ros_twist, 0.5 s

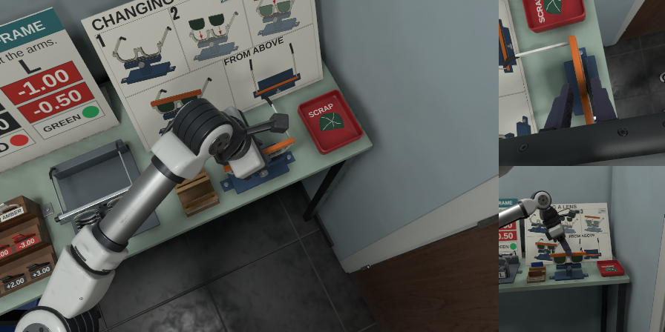R 764 -210 117, 6 -41 -91, -99 -12 -1, 25. Camera 505 -101 880, 30 -10 -95, -31 -95 1

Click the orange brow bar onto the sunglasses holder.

twist: {linear: {x: -0.018, y: 0.003, z: 0.076}, angular: {x: -0.01, y: 0.00, z: 0.00}}
gripper: {position: 0.079}
